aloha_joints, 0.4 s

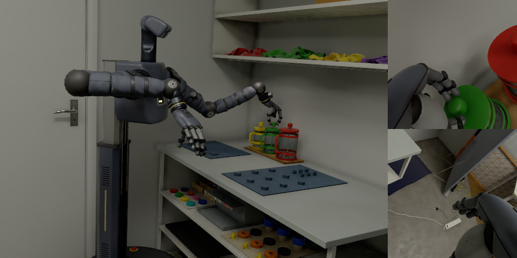R joints 68 101 -67 133 -120 73 -111, 400 -440 240, 0 0 -100, 87 -50 0, 96, tips 15 -12 123, 21 106 124, 4 106 125, -13 107 122, -28 104 102. L joints 40 44 5 72 23 -83 14, 592 603 190, 0 0 -100, -82 -57 0, 29, tips 14 -25 124, 24 -69 125, 6 -69 125, -10 -40 60, -21 -39 54. Torso joints 721. Base. Camera 771 -1750 565, -26 95 -19, 96 28 5
[0.693, 0.771, 0.089, 1.249, 0.403, -1.444, 0.251, 0.30, 0.014, -0.025, 0.124, 0.024, -0.069, 0.125, 0.006, -0.069, 0.125, -0.010, -0.040, 0.060, -0.021, -0.039, 0.054, 1.188, 1.762, -1.176, 2.322, -2.100, 1.266, -1.944, 1.00, 0.015, -0.012, 0.123, 0.021, 0.106, 0.124, 0.004, 0.106, 0.125, -0.013, 0.107, 0.122, -0.028, 0.104, 0.102, 0.721, 0.000, 0.000, 0.000]

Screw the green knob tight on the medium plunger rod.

[0.914, 0.602, -0.042, 1.046, -0.179, -1.730, 1.049, 0.32, 0.015, -0.024, 0.124, 0.024, -0.069, 0.125, 0.006, -0.070, 0.125, -0.010, -0.040, 0.064, -0.021, -0.039, 0.057, 1.188, 1.762, -1.176, 2.322, -2.100, 1.265, -1.944, 1.00, 0.015, -0.012, 0.123, 0.021, 0.106, 0.124, 0.004, 0.106, 0.125, -0.013, 0.107, 0.122, -0.028, 0.104, 0.102, 0.721, 0.000, 0.000, 0.000]
